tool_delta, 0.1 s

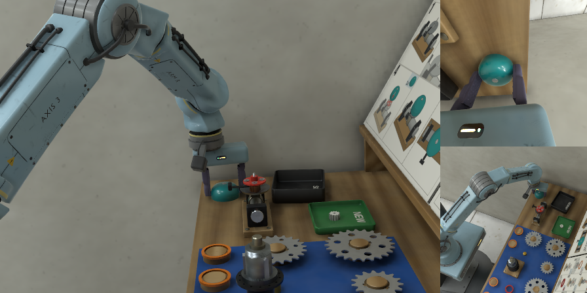R -53 423 1099, 0 100 0, -100 0 -9, 56. Camera 440, -2 29 96, 100 8 0

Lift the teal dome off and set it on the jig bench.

R500502502500500500512
